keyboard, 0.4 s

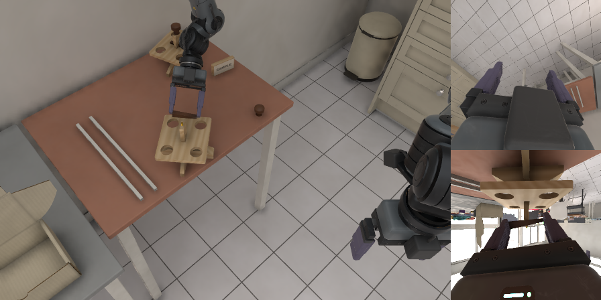R -117 798 727, -12 52 -85, 99 16 -3, 69. L 261 572 224, 0 100 0, -100 0 0, 94. Base. Camera 935, 0 81 59, 100 0 0

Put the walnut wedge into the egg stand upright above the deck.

R> d1 f16 s3 k1 e2 l4 x10
